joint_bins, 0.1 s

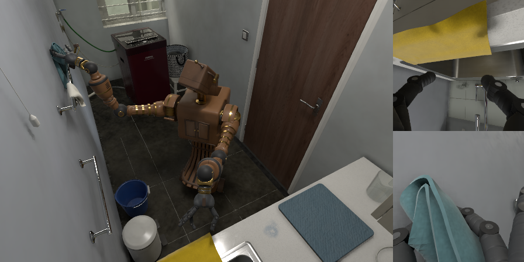R joints 97 52 75 -40 -58 112, 326 -831 1455, 1 -94 34, -95 -12 -30, 4, tips 0 -28 143, 23 86 142, 0 -6 144, -23 86 142. L joints 82 -1 49 -12 -84 -78, 876 271 1014, 72 19 -67, -26 97 0, 62, tips 0 41 145, 23 -103 129, 0 -39 146, -23 -101 131. Torso joints 479. Camera 1314 394 1998, -70 -24 -67, -32 95 -1

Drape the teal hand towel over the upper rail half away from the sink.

127 128 128 128 128 128 0 128 128 128 128 128 128 128 128 128 128 128 128 128 128 128 128 128 128 126 128 128 128 128 128 128 128 128 128 128 128 128 128
